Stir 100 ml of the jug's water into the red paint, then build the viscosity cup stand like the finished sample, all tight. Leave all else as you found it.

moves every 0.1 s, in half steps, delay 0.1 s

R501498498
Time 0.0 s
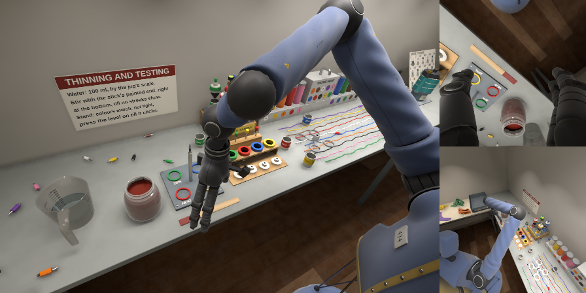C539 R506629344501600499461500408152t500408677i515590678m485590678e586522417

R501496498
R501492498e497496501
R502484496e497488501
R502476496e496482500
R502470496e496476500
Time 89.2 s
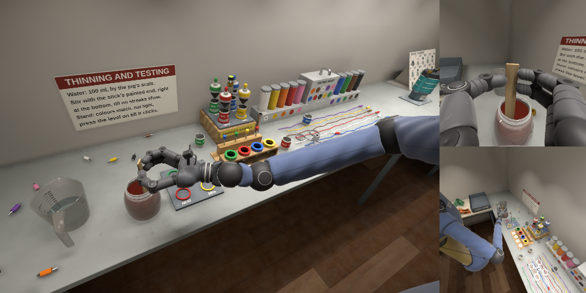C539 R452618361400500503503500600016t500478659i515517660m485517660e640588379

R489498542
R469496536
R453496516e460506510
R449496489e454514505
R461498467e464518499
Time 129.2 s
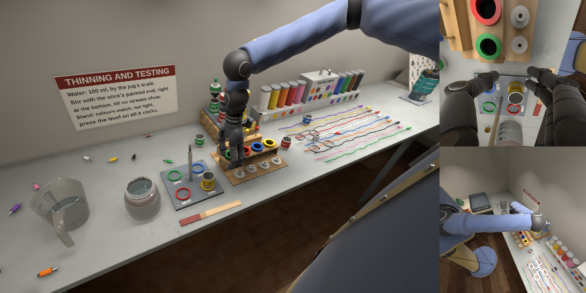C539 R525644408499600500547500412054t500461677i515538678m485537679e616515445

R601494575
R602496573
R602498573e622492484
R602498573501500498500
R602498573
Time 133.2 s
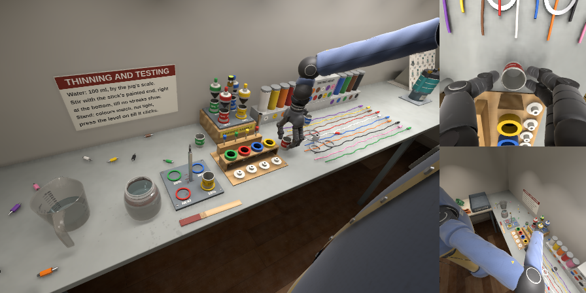C539 R596661460500600500547500412054t500461677i515538678m485538678e684521429

hold
Rt500506500i500494500m500494500
Rt500506500i500494500m500494500
Rt500506500i500494500m500494500
Rt500502500i500499500m500494500
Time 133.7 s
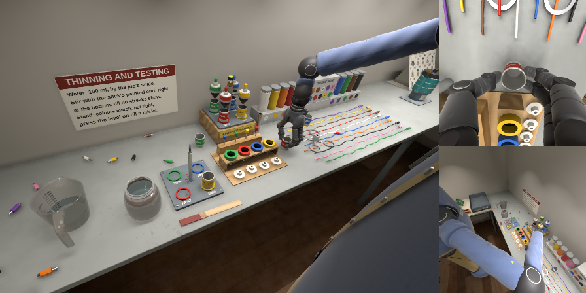C539 R596661460500600500547500412038t500469677i515530679m485529678e684521429

Rt500500499m500494499
Rt500505499i500496499m500497499
Rt500510497i500493498m500496498
hold
R500482496m500495498
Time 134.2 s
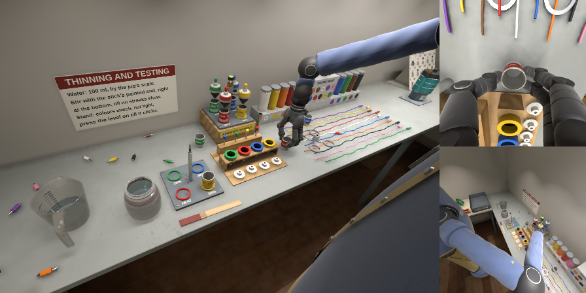C539 R596661460500600500547500412036t500470677i515530678m485528678e684521429

R498458495i500493498
R488430480
R472408455e505466496
R455402435501500498500
R442408421t500509498i500492498m500493499
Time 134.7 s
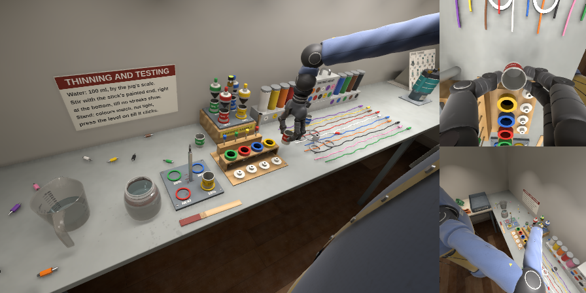C539 R590643452499600501547501412036t500470677i515530678m485528678e686515428

R435424410t500510497i500491498m500493498
R430440403t500511497m500492498e456478522
R423460399e436482529
R415480397e415488536
R410490397e402492538
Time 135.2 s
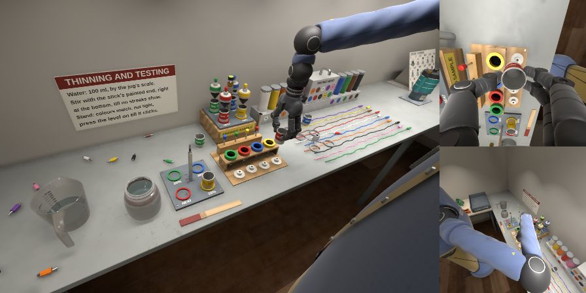C539 R571630428500600501547501412036t500470677i515530678m485528678e671509435

R406488400e396488537
R403480407e387492532
R400474412e378488528
R399470418e375484521
R393468424499500502500e376480515
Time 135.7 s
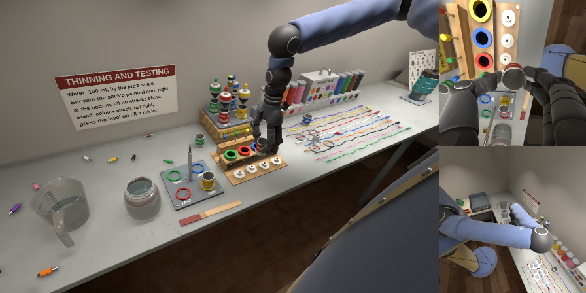C539 R546625405501600501547500412036t500470677i515530678m485528678e637505444

R392462430t500509498i500492498m500494499e380478508
R394448440t500510497i500491498m500493498e385470499
R399430448t500509498i500492498e399456493
R407416454t500507498i500493498m500495498
R408416460m500495499
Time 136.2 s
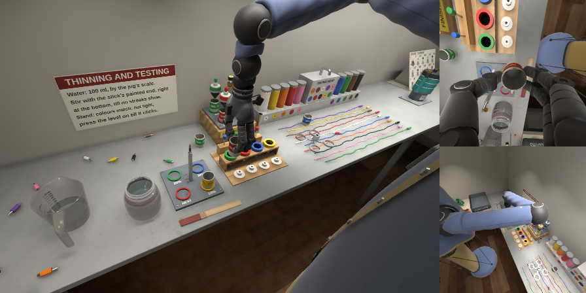C539 R518610390500600501547500412036t500470677i515530678m485528678e605494442

R403426461t500508498
R396462462e400452471
R395518464e385434456
R401564469m500494498e388476463
R416590475t500510497i500492498m500493498e407538479
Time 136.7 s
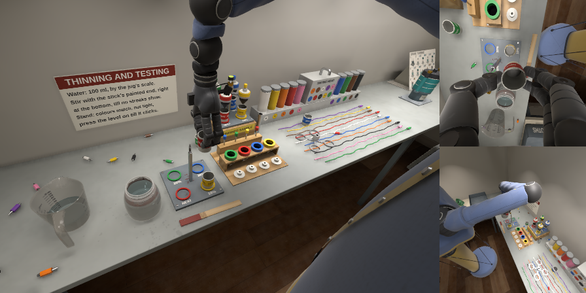C539 R492607381501600500547500412036t500470677i515530678m485528678e575482433

R434602483t500511497i500491498m500492498e426570490
R452604488e442576494
R469600490e460576499
R480594491e472572501
R491594495e479570500
